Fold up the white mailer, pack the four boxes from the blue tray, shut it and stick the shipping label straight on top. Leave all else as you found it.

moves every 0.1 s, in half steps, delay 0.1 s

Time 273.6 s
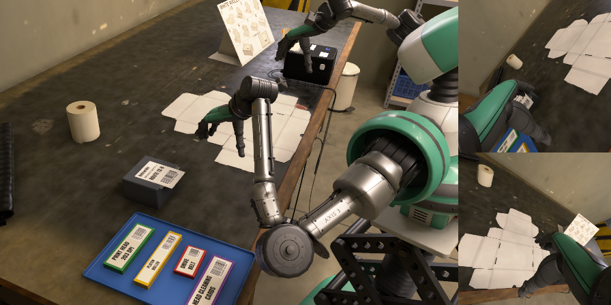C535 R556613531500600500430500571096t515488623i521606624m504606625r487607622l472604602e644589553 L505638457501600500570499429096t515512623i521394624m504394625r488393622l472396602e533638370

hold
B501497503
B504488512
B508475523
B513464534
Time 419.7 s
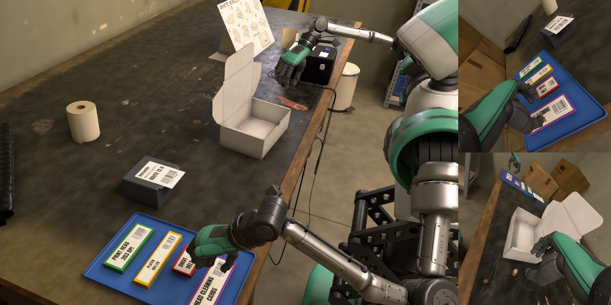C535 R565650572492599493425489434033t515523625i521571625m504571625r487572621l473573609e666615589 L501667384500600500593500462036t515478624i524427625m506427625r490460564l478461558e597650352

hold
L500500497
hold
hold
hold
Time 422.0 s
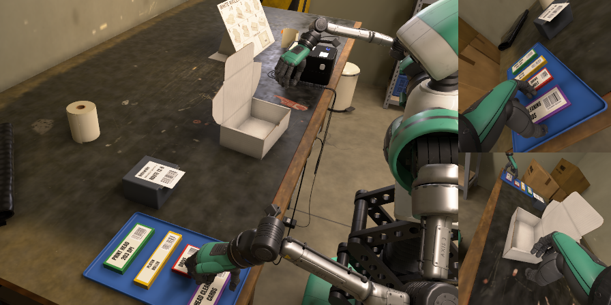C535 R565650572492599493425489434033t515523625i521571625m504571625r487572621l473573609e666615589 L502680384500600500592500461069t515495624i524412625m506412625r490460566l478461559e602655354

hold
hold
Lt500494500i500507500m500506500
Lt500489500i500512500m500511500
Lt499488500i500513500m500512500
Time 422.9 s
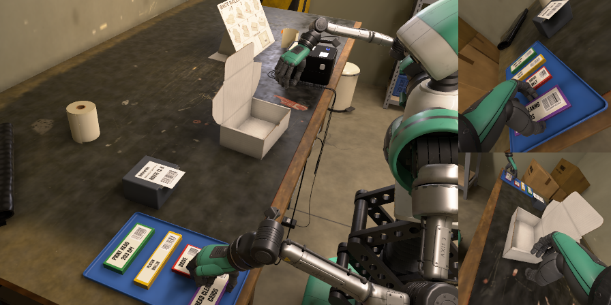C535 R565650572492599493425489434033t515523625i521571625m504571625r487572621l473573609e666615589 L502682384500600500592500461053t515488625i524421625m506420625r490460566l478461559e602655354

Lt502477496i499511498m500511497r500500497l501500497
L501496499t502476496i499513498m500513497r500500497
L501492499r500500497l501500498
L500482500r500500497l500500498
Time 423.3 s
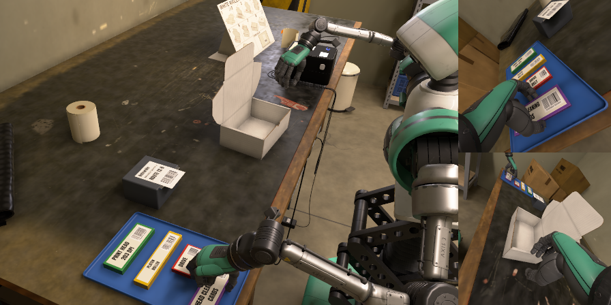C535 R565650572492599493425489434033t515523625i521571625m504571625r487572621l473573609e666615589 L502681384500600500592500461050t515487624i524422625m507421625r490460562l479461556e602655354

L500470500r500500497l500500498
L501452501
L501436501r500499497l500499498
L500442500
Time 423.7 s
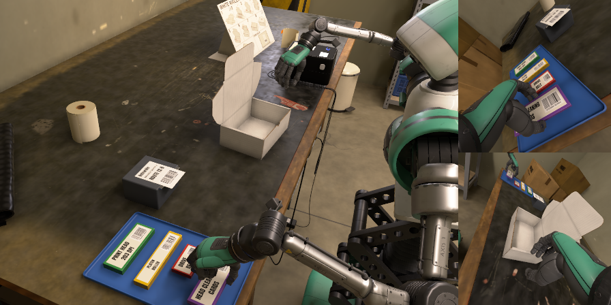C535 R565650572492599493425489434033t515523625i521571625m504571625r487572621l473573609e666615589 L502674384500600500592500461050t515487624i524422625m507422625r490460559l479461554e600654353

L500470500
Lr500499499l500499499
hold
hold
L508484542r499499499l500499499
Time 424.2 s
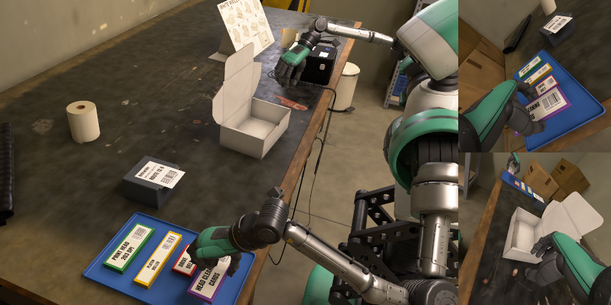C535 R565650572492599493425489434033t515523625i521571625m504571625r487572621l473573609e666615589 L502668384500600500592500461050t515487624i524422625m507422625r490459557l478459552e598651352

L516468584501502501500
L519460602
L520462601500502500500
L520466601e460454491
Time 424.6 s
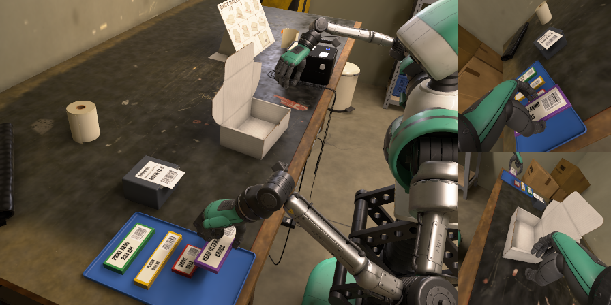C535 R565650572492599493425489434033t515523625i521571625m504571625r487572621l473573609e666615589 L505662398499600500592500460050t515487624i524422625m507422625r490458556l478458551e594649352

L519470602501504499500
L517476598
L517482593e452436500
L518490588e450484523
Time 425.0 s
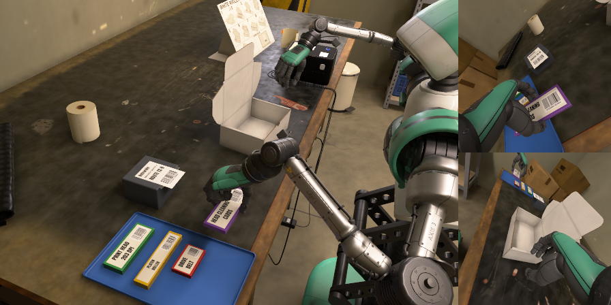C535 R565650572492599493425489434033t515523625i521571625m504571625r487572621l473573609e666615589 L509656422500600499591499459050t515487624i524422625m507422625r490458556l478458551e585636350

L518494591e442532547
L517496601503502500500e435554568
L518498604503504500500e435556582
L518498607
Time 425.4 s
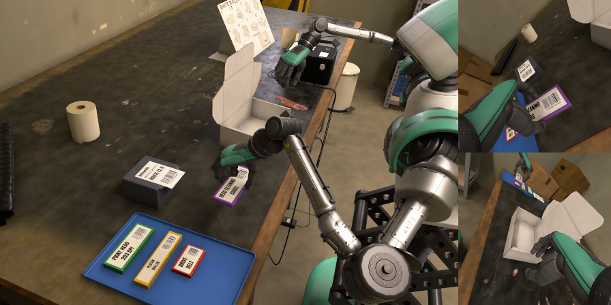C535 R565650571492599493425489434033t515523625i521571625m504571625r487572621l473573609e666615589 L513655439500600500591499458050t515487624i524422625m507422625r490458556l478458551e572639359

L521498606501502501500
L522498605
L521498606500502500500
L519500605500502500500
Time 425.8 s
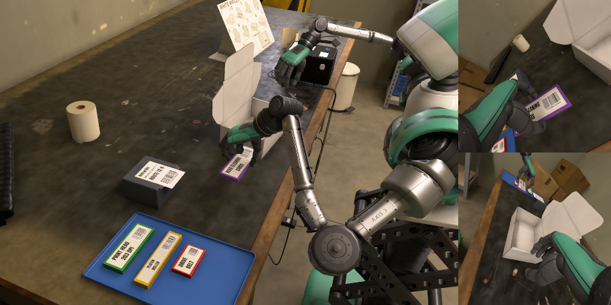C535 R565650572492599493425489434033t515523625i521571625m504571625r487572621l473573609e666615589 L517654465500600500590500456050t515487624i524422625m507422625r490458556l478458551e560647379

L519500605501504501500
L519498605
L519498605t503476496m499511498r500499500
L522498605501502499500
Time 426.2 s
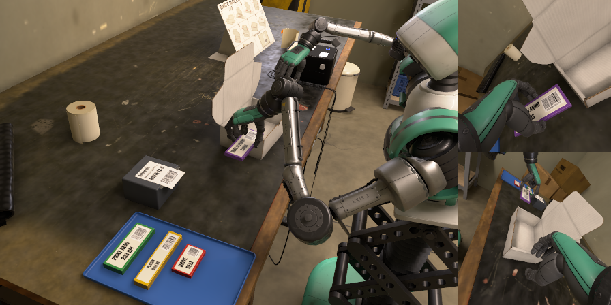C535 R565650572492599493425489434033t515523625i521571625m504571625r487572621l473573609e666615589 L521654485500600500589500454050t515487624i524422625m507422625r490458556l478458551e553649400

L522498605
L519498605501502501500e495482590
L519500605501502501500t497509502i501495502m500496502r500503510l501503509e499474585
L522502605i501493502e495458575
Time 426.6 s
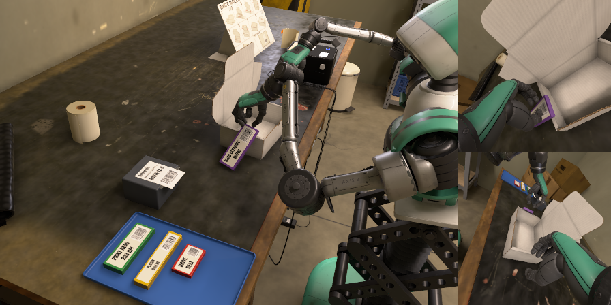C535 R565650572492599493425489434033t515523625i521571625m504571625r487572621l473573609e666615589 L525654508500600500588500453018t518465621i523433623m506432623r490457556l478458551e551647421

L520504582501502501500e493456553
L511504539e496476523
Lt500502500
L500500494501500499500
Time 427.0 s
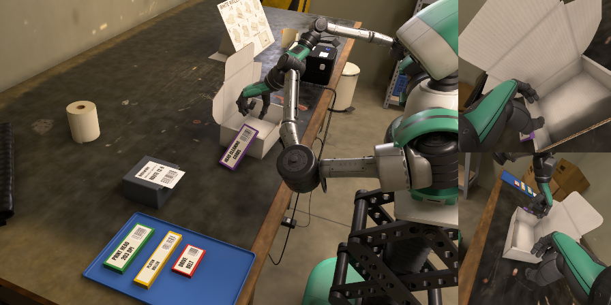C535 R565650572492599493425489434033t515523625i521571625m504571625r487572621l473573609e666615589 L529655525499600499588500452039t515479624i524426625m506426625r490460566l479461560e550639433

hold
hold
L487496475514504494500t500501500i500499500m500499500e492506455
L474492451526508486500t500507500i500493500m500494500e491522414
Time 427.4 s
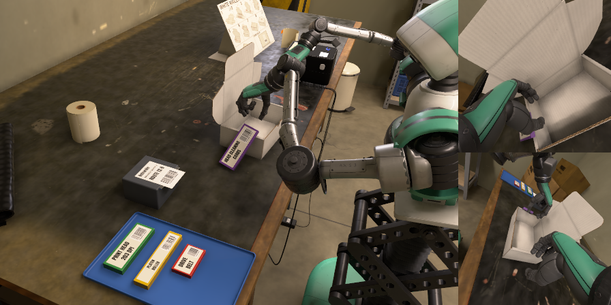C535 R565650572492599493425489434033t515523625i521571625m504571625r487572621l473573609e666615589 L529655524501600501588500452039t515480624i524426625m506426625r490460566l479461560e550639433

L469492435532508483500t500512500i500488500m500488500e498534402
L469496435534508482500t500515500i500485500m500485500e509538406
L470500441534508482500
L471508442532508483500
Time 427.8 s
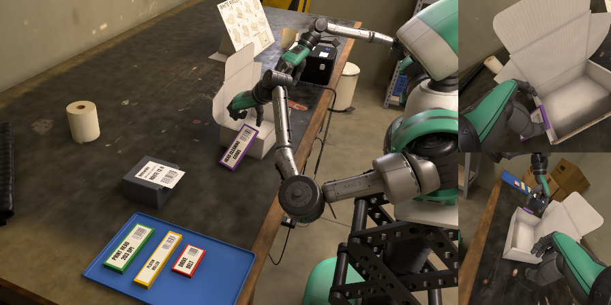C535 R564650571492599493425489434033t515523625i521571625m504571625r487572621l473573609e666615589 L523653512514596524585501447066t515493624i524412625m506412626r490460566l479461560e549645414

L473526444532510483500
L473542446533510481500
L473550446533508481500
L473548449530508484500
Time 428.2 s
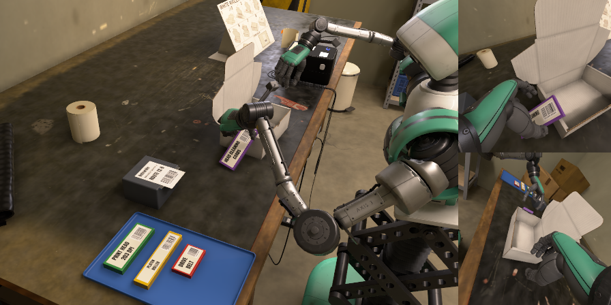C535 R565650572492599493425489434033t515523625i521571625m504571625r487572621l473573609e666615589 L518659501529585544581503442073t515497624i524410625m506409626r490460566l479461560e556653396

L483530468519504490500
hold
hold
L501500501
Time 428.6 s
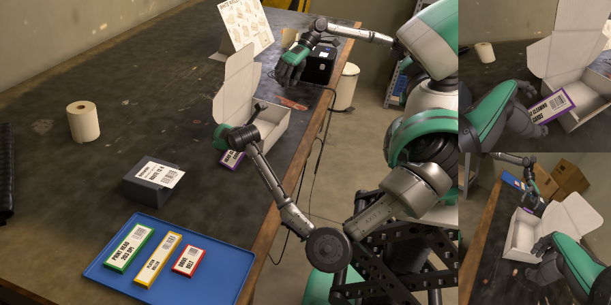C535 R565650571492599493425489434033t515523625i521571625m504571625r487572621l473573609e666615589 L515664496535577553580506440073t515497624i524409625m506409626r490460566l479461560e562658389

L503504500
L509518511503498503500
L518534522503496505500
L520536526502496504500
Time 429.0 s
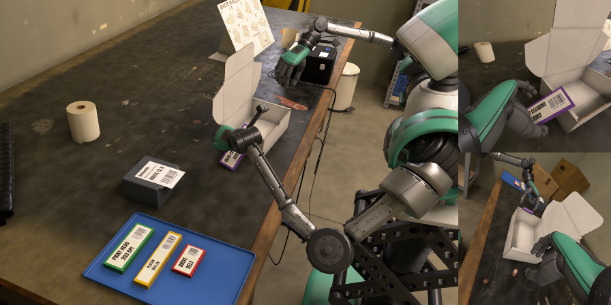C535 R565650572492599493425489434033t515523625i521571625m504571625r487572621l473573609e666615589 L516667498533577554580507441073t515497624i524409625m506409626r490460566l479461560e563659389

L514528520501498501500
L506516511
hold
hold
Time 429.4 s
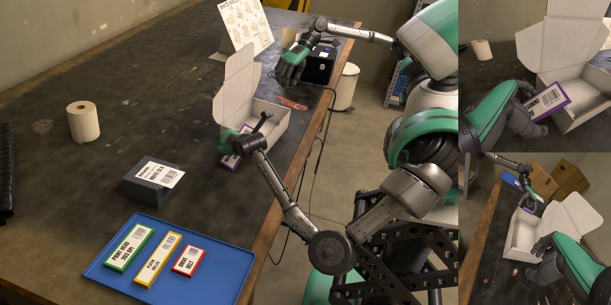C535 R565650572492599493425489434033t515523625i521571625m504571625r487572621l473573609e666615589 L519672501532577555581508442073t515497624i524409625m506409626r490460566l479461560e565662390

hold
Lt500496500i500503500m500503500
Lt500491500i500508500m500508500
Lt500487500i500512500m500512500
Lt500488500i500512500m500512500
Lt500499500i500501500m500501500
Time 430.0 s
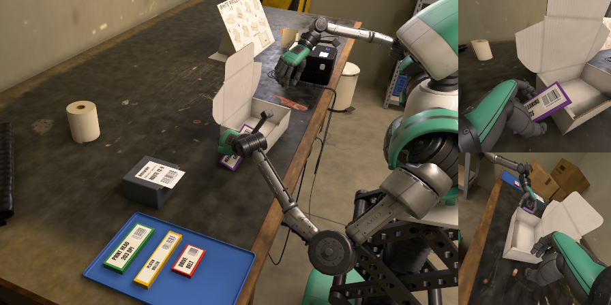C535 R565650572492599493425489434033t515523625i521571625m504571625r487572621l473573609e666615589 L519672501532577555581508442057t515489624i524417625m506417626r490460566l479461560e565662390

Lt501491499i500503500m500503499r500499498l500500498
Lt501481497i499506499m500506498r500500497l501500497
Lt501477496i499510499m500510497
L500498500r500500497l501499497
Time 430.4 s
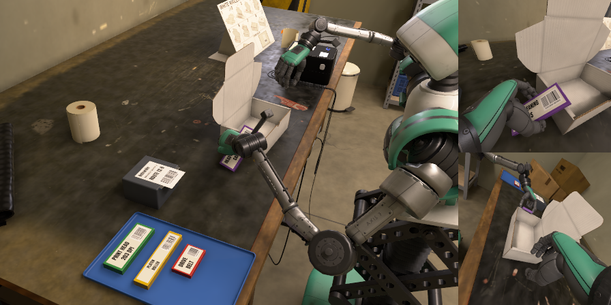C535 R565650572492599493425489434033t515523625i521571625m504571625r487572621l473573609e666615589 L519672501532577555581508442051t515485624i523419625m506419625r490460564l479461558e565662390

L500492497t502477496i499514498m500513497r500500497
L500482497l500500498
L499460499495498503500r500499497l500500498
L499442501489496506500
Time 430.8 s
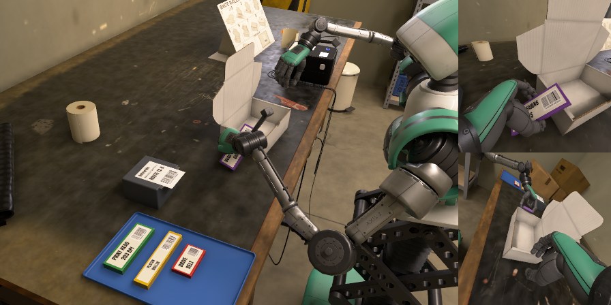C535 R565650572492599493425489434033t515523625i521571625m504571625r487572621l473573609e666615589 L518669501531577555581508442050t515485624i523421625m506420625r490460561l479460555e565661390

L499436504482496508500i499512499r500499497l500499498
L502444507477496511500
L502460510472494513500
L502478513468492515500r500499498l500499498
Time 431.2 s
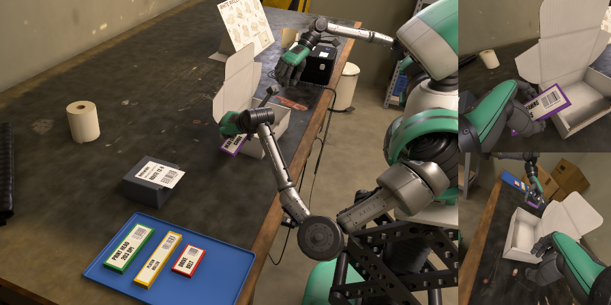C535 R565650572492599493425489434033t515523625i521571625m504571625r487572621l473573609e666615589 L518658501524587544583506444050t515485624i523421626m506420625r490459558l478459553e558655394

L502484515468492515500
L502486515468494515500
L502486515467494513500
L504486517467492516500
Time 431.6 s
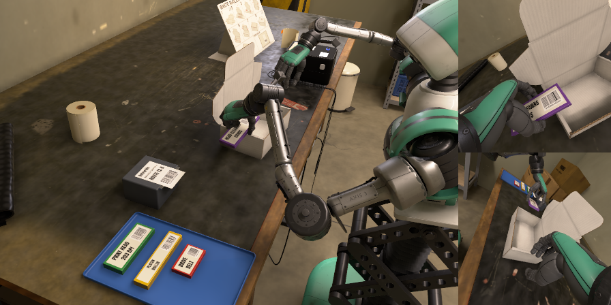C535 R565650572492599493425489434033t515523625i521571625m504571625r487572621l473573609e666615589 L518655504512597523585502447050t515485624i523421626m506420625r490458556l478458551e552649403

L504486517467492516500
L504488514470494513500
L503492508482496508500
hold
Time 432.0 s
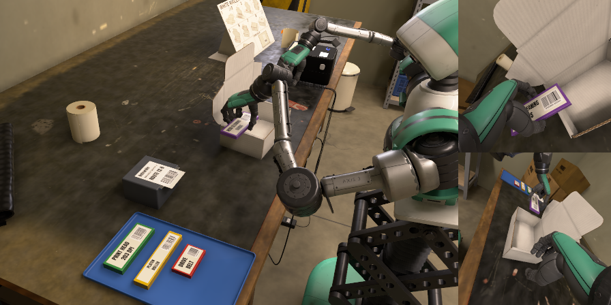C535 R565650572492599493425489434033t515523625i521571625m504571625r487572621l473573609e666615589 L518653506501600501588500452050t515485624i523421626m506420625r490458556l478458551e548641415

L501498499499500501500
hold
L503500505
L519508536
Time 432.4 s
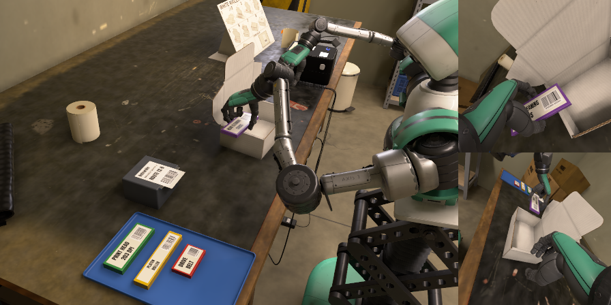C535 R565650572492599493425489434033t515523625i521571625m504571625r487572621l473573609e666615589 L518652506500600500588500452050t515485624i523421626m506420625r490458556l478458551e547640416

L535514569e505494555
L543508584
L545502585
L546506584
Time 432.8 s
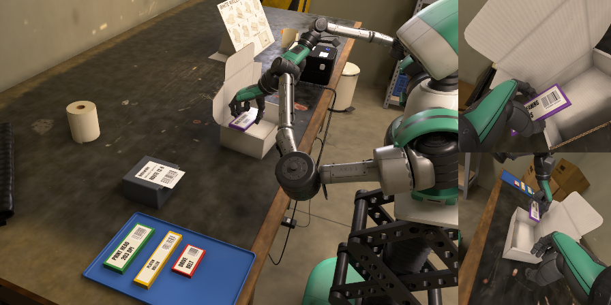C535 R565650572492599493425489434033t515523625i521571625m504571625r487572621l473573609e666615589 L525654520500600500588500452050t515485624i523421626m506420625r490458556l478458551e548639426

L543512578
L538526569
L532544558
L520562534
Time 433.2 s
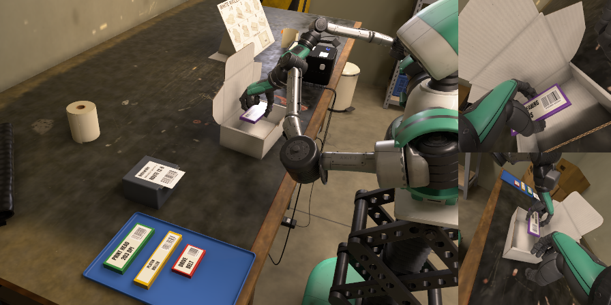C535 R565650572492599493425489434033t515523625i521571625m504571625r487572621l473573609e666615589 L534659536500600499588500452050t515485624i523421626m506420625r490458556l478458551e553638441

L508574512e508528497
L500580500e505530486
L500578497e508530485
L501558499
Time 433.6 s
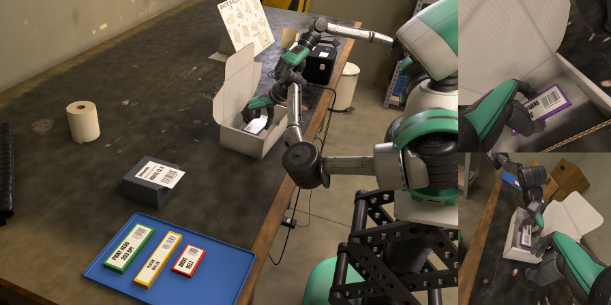C535 R565650572492599493425489434033t515523625i521571625m504571625r487572621l473573609e666615589 L536675539500600500588500452050t515485624i523421626m506420625r490458556l478458551e556643443

L500538500
L500520500
hold
hold
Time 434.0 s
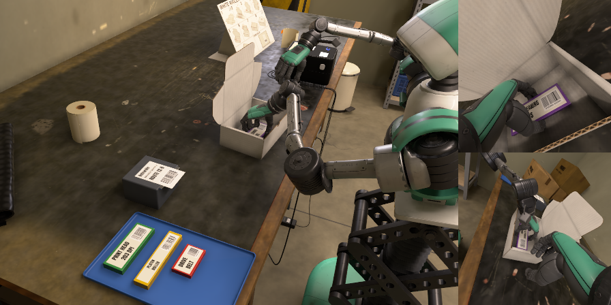C535 R565650572492599493425489434033t515523625i521571625m504571625r487572621l473573609e666615589 L536682539500600500588501452050t515486624i523421626m506420625r490458556l478458551e557647442

Lt501482497i500509499m500508499r500499500
Lt500494500i500503500m500503500
Lt500501500i500499500m500499500r500501500
Lt500501500i500499500m500499500r500501500
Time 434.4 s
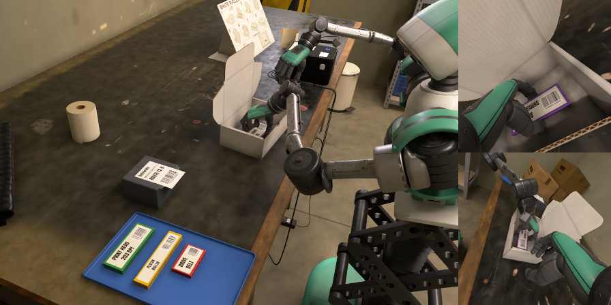C535 R565650572492599493425489434033t515523625i521571625m504571625r487572621l473573609e666615589 L536682539500600500588500452051t515486624i524420626m506420625r490458556l478458551e557647442

Lt500502500i500498500m500498500
Lt500502500i500498500m500498500
Lt500507500i500494500m500494500r500500501l500501501
Lt500509500i500492500m500492500r500501504
Lt500510500i500493500m500492500l500501504
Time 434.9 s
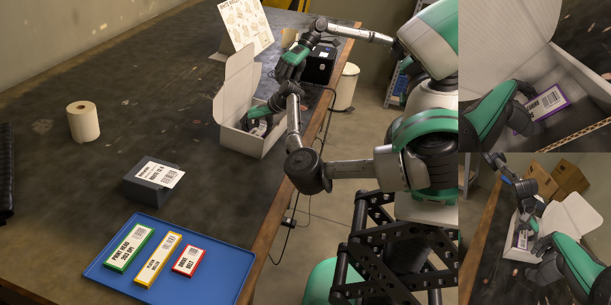C535 R565650572492599493425489434033t515523625i521571625m504571625r487572621l473573609e666615589 L536682539500600500588500452059t515489624i524415626m506415625r490459557l478459551e557647442

Lt500508500i500498500m500494500r500501507l501501503
L501500499i500501500l501501506
L500492497t500501500i500501500m500499501r500500505l501501506
L499478499t500496500i500499500m500501500
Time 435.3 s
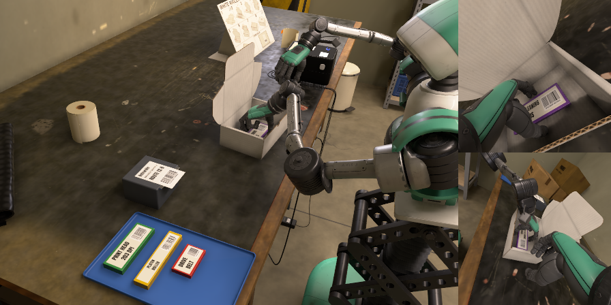C535 R565650572492599493425489434033t515523625i521571625m504571625r487572621l473573609e666615589 L536682539500600500588500452073t515498624i524411626m506409625r490460564l479461557e557647442

L500440500t500489500i500502500m500506500r500499500l501500500
L500408500t501482500i499506500m500509499r500500497l500500497
L498396493t500499500i500499500m500501500r500500501l500500501
L493402481t500506500i500499500l500500502e482458500
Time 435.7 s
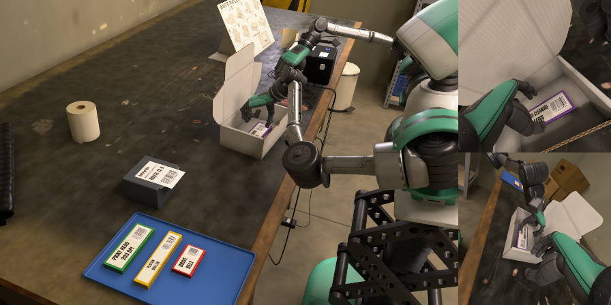C535 R565650572492599493425489434033t515523625i521571625m504571625r487572621l473573609e666615589 L536668539499600500588501452055t516485625i523415626m506416625r490460564l479461558e556643443

L477434450l500500502e474476466
L461468420t500505500e472498435
L455490404e469500411
L453494402e472490403
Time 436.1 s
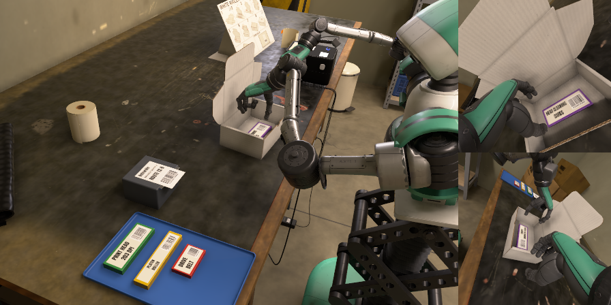C535 R565650572492599493425489434033t515523625i521571625m504571625r487572621l473573609e666615589 L530656527499600500588501452067t515493625i523412626m506412625r490460566l479461560e551638436

L452496404e480494405
L450496405e490500411
L446500407499498499500e498504415
L442500409499496499500e502500419
